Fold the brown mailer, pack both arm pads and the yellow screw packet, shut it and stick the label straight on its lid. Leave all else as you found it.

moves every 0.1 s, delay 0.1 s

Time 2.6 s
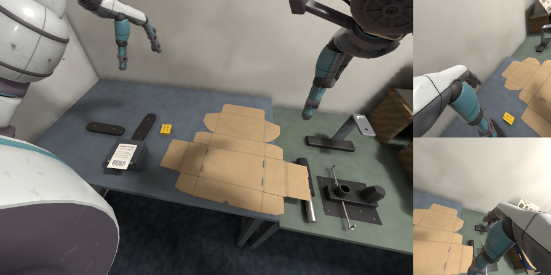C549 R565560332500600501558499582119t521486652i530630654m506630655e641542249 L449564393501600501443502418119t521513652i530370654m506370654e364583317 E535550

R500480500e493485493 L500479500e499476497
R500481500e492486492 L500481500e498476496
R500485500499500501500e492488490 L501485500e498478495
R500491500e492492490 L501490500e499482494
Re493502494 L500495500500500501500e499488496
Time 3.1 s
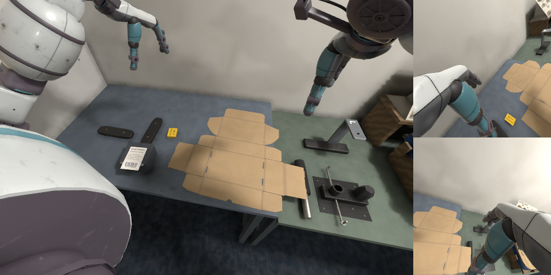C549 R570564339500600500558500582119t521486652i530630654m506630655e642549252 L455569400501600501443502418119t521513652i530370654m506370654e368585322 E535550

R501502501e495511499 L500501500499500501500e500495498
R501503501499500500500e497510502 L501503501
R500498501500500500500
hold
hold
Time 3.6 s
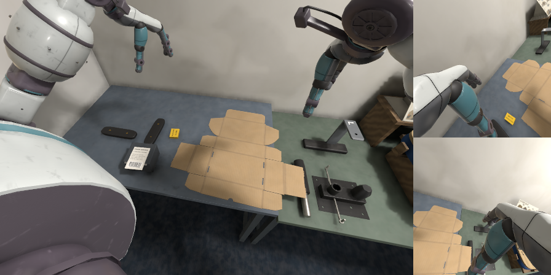C549 R572568342499600499558501582119t521486652i530630654m506630655e641554253 L456572402500600500443500418119t521513652i530370654m506370654e369585323 E535550

hold
B496498508
B489494523
B482490541
B476486555
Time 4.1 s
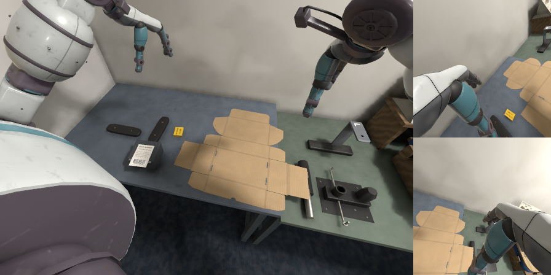C550 R572568341499600499558501582119t521486652i530630654m506630655e641554250 L456573402500600500443500418119t521513652i530370654m506370654e370584325 E535550

B471483564
B469481568
B470482566
B474484559
B480488546
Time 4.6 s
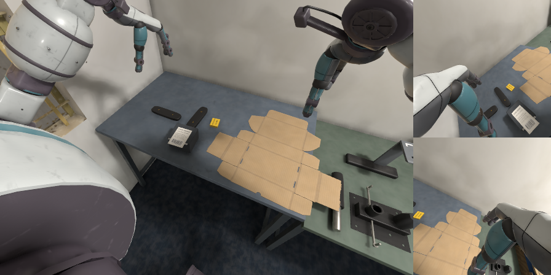C549 R572567342499600500558501582119t521486652i530630654m506630655e643554252 L456572403501600501443501418119t521514652i530370654m506370654e373585328 E535550

B487492530
B494497513
hold
hold
hold
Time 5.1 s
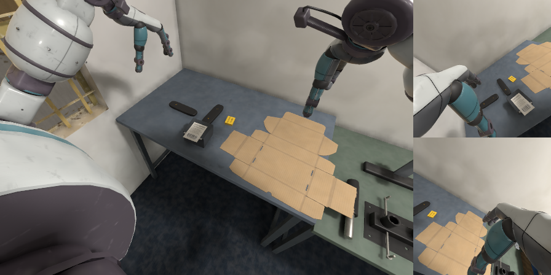C549 R572568342500600500558500582119t521486652i530630654m506630655e641554253 L456572402500600501443501418119t521514652i530370654m506370654e369585323 E535550

hold
hold
hold
hold
hold
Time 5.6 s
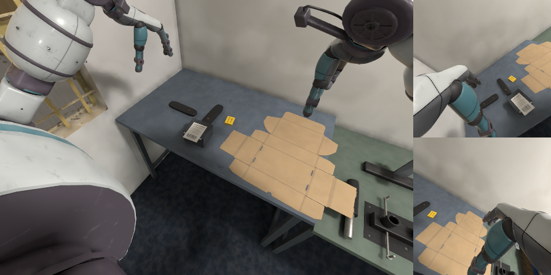C549 R572567342499600500558500582119t521486652i530630654m506630655e641554253 L456572402500600501443501418119t521514652i530370654m506370654e370585324 E535550

hold
hold
E491498
E468494
L500500500 E436488
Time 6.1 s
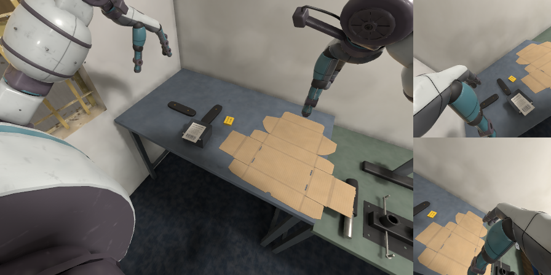C549 R570568343499600500556501583119t521486652i530630654m506630655e641554255 L453572402500600501444501417119t521514652i530370654m506370654e368585321 E534549

E409483
E399481
R500500500 L500500500 E411483
E441489
hold
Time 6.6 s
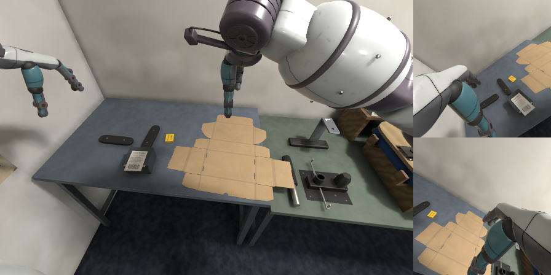C544 R514570360500600499515501599119t521486652i530630654m506630655e616556311 L384574363500600501485501401119t521514652i530370654m506370654e341587254 E509545

hold
hold
hold
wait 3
Ri499500500m500492500
Ri496500500m500468494
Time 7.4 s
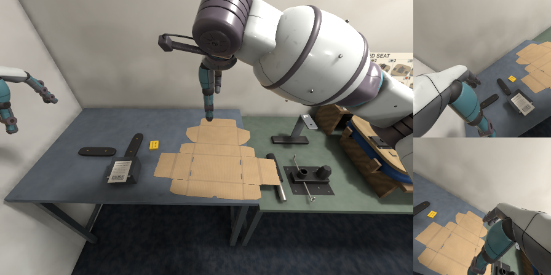C544 R505570360500600499509501600119t521486652i530630654m506630655e610556318 L375574354500600501492501400119t521514652i530370654m506370654e340587242 E505544

Ri493500499m501438471
Ri493500499m502437446
Rm502462452
hold
Rm501497491
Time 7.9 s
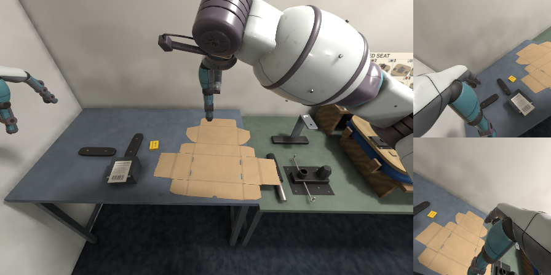C544 R505570360500600499509501600086t521486652i522629653m508556601e610556318 L375574354500600501492501400119t521514652i530370654m506370654e340587242 E505544

Rm501499493
hold
Rm500500497
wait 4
Li502489496m500485497
Li503492497m500481495
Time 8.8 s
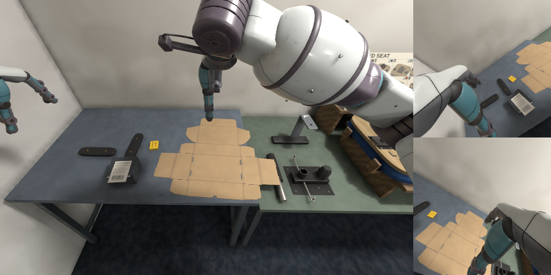C544 R505570360500600499509501600085t521486652i522629653m508555593e610556318 L375574354500600501492501400119t521514652i530370654m506370654e340587242 E505544

Li504492497m501481494
Li503492496m501482492
Li502492496m500482491
Li501492496m500482490
Li501492496m500487492
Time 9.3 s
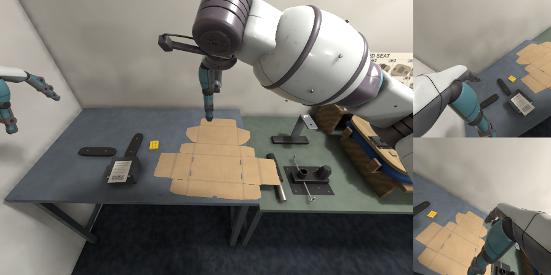C544 R505570360500600499509501600085t521486652i522629653m508555593e610556318 L375574354500600501492501400119t521514652i534360649m506340645e340587242 E505544

Li500493496m500491495
Li500493495m500493496
Li500493495m500495497
Li501493495m500495497
Li501493495m500495497
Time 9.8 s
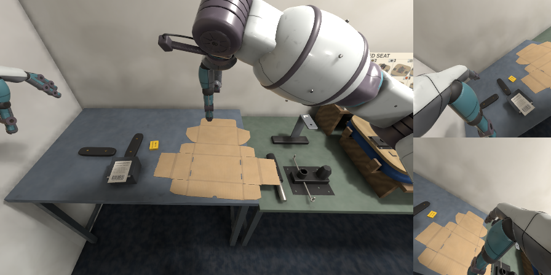C544 R505570360500600499509501600085t521486652i522629653m508555593e610556318 L375574354500600501492501400119t522514652i534351645m506323635e340587242 E505544

Li501493495m500496498
Li501493495m500496497
Li501493495m500496497
Li501493495m500496497
Li500493495m500496497
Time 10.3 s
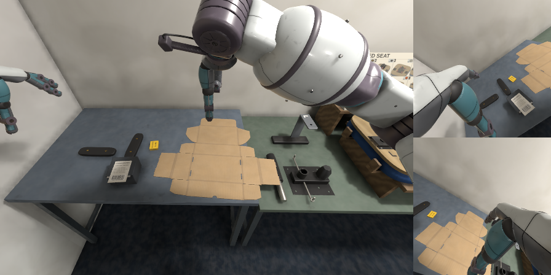C544 R505570360500600499509501600085t521486652i522629653m508555593e610556318 L375574354500600501492501400119t522514652i535346642m506315630e340587242 E505544

Li500493495m500496497
R501501502499499500500 Li500493494
R501502504498497499500 Li501493494
R502503505497496498500e499506500 Li501493494
R503504507497495498500e498510499
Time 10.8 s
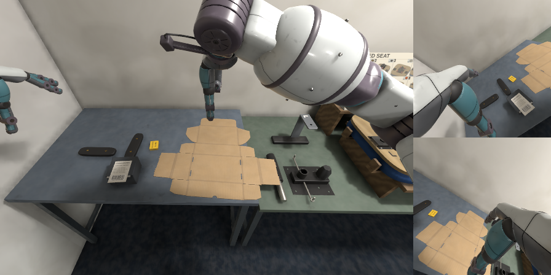C544 R506570361501600498506502600085t521486652i522629653m508555593e610556318 L375574354500600501492501400119t522514652i536340637m506310626e340587242 E505544

R504506509496494498500e499511499 Li501493494
R505506511495493498500e500510498 Li501494494
R507508512495491498500e499513498 Li501494494
R508507513495490498500e500514497 Li501494494
R510511514494488498500e499516497
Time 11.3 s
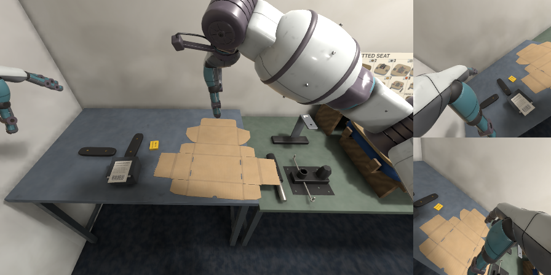C544 R509573366505599490493510599085t521486652i522629653m508555593e609562317 L375574354500600501492501400119t522514652i537332630m506310626e340587242 E505544

R511512516493487498500e499517497 Li500494494
R513514518493486498500e498518496 Li500494493
R514515519493485499500e498519496 Li500495493
R516516520494484500500e499520495 Li501495493
R518521519494483501500e499522494 Li501495493
